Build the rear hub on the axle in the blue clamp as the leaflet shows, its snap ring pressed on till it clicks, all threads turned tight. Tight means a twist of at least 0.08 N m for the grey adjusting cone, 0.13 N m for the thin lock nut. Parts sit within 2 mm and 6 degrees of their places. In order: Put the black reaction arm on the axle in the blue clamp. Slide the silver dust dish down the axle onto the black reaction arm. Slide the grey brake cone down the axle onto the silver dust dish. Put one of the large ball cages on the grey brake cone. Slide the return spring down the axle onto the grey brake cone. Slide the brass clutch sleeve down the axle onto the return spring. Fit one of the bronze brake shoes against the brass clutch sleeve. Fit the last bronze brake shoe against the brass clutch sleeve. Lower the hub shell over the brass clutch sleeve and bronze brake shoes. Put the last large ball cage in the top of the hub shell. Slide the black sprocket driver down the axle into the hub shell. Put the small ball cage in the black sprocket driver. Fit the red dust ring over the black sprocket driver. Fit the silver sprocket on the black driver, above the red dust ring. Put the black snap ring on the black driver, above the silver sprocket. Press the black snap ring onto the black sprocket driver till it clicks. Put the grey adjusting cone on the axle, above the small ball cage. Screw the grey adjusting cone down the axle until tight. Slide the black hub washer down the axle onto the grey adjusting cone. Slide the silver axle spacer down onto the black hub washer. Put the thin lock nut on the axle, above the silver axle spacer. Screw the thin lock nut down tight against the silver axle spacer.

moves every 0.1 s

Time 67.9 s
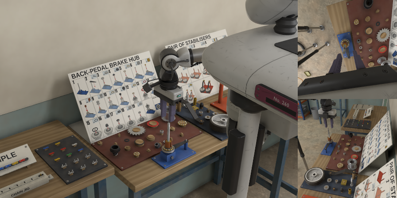C528 R520692583499600500439500579035e610625581

R504502554500500500500
R504513555
R504519554
R504523552
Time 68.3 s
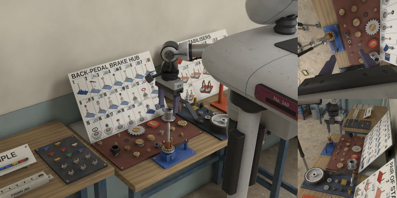C528 R522694603499600499439500579073e609630583

R503525552
R503526552501499500500
R504526552
R504526552
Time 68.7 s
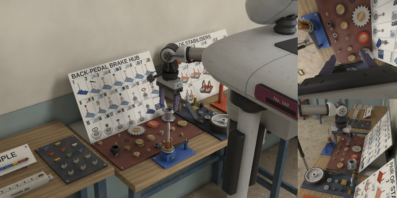C528 R524705627499600499438500579074e604638587

R503526551
R503525551
R503522545502500499500
R502517534
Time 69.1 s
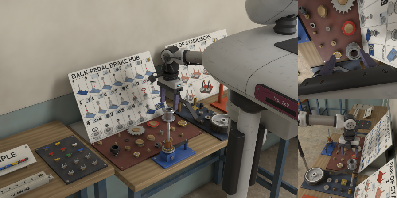C528 R526715647499600499438501579074e595646591

R501511521
hold
R500501503
hold
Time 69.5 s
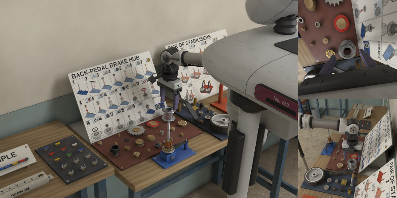C528 R526718652500600500438500579074e591648592

hold
R499506499
R499512499499500500500
R499516500
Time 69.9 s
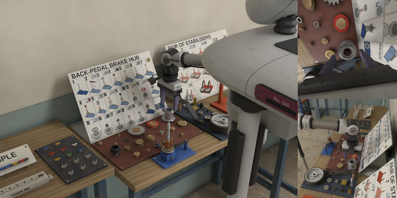C528 R526720652500600500438500579074e591649592

R500515500
R500512500
R500508500
R500504500
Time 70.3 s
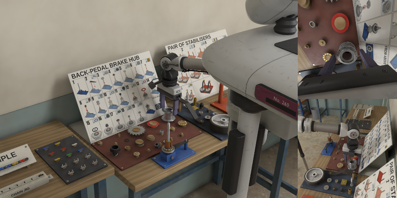C528 R526726652500600499438501579074e590652592

hold
hold
R500500500500500500480
hold
hold
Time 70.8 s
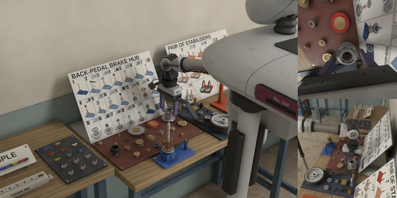C528 R526726652500600499438501579071e590652592

hold
hold
hold
R500498500
R500490500
